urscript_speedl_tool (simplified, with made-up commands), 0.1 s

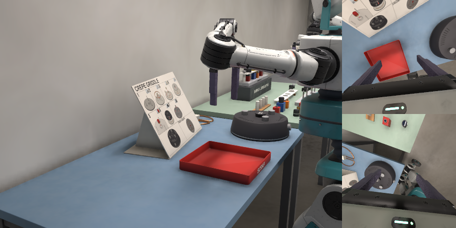R 631 240 1732, -18 97 -14, 93 12 -35, 128. L 197 286 1342, 0 100 0, 66 0 75, 128. Base. Camera 502, 0 25 97, 100 0 0

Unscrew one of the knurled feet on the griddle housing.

right: speedl(in_tool([-0.014, -0.026, 0.055, 0.02, -0.22, 1.17]), a=5)
right: rq_move(0)
left: speedl(in_tool([0.000, 0.000, 0.000, 0.00, 0.00, 0.00]), a=5)
left: rq_move(0)
set_base([0.000, 0.000, 0.00])
